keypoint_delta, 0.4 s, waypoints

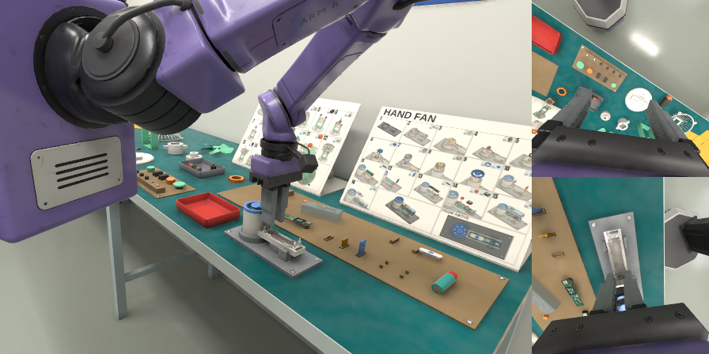R 32 274 599, 0 100 0, -74 0 -68, 17. L -406 12 969, 0 100 0, -91 0 42, 94. Base. Camera 342, 2 31 95, 100 -6 0

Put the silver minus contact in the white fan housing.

R500521500493500494506500506 L500500500 B500500500
